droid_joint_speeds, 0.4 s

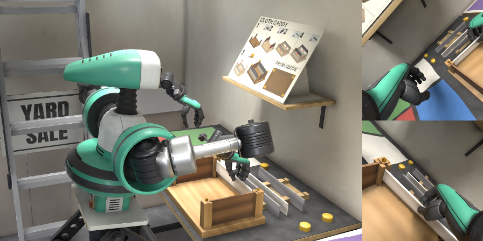R joints 112 22 -116 113 -132 61 -84, 483 43 906, 9 5 -99, 97 23 10, 0, tips 15 40 124, 20 56 126, 4 53 125, -13 49 121, -28 51 109. L joints 92 97 -73 129 83 -65 25, 428 327 1028, 0 0 -100, -98 18 0, 30, tips 15 -25 125, 21 -70 126, 4 -70 125, -13 -69 121, -28 -72 109. Torso joints 242. Base. Camera -305 -1227 1660, 38 86 -34, 92 -40 2

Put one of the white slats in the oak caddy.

[-0.05, -0.01, -0.03, -0.02, -0.07, -0.01, 0.04, 1.00, 0.000, 0.000, 0.000, 0.000, 0.000, 0.000, 0.000, 0.000, 0.000, 0.000, 0.000, 0.000, 0.000, 0.000, 0.000, 0.00, 0.00, 0.00, 0.00, 0.00, 0.00, 0.00, 0.68, 0.000, 0.000, 0.000, 0.000, 0.000, 0.000, 0.000, 0.000, 0.000, 0.000, 0.000, 0.000, 0.000, 0.000, 0.000, 0.000, 0.000, 0.000, 0.000]
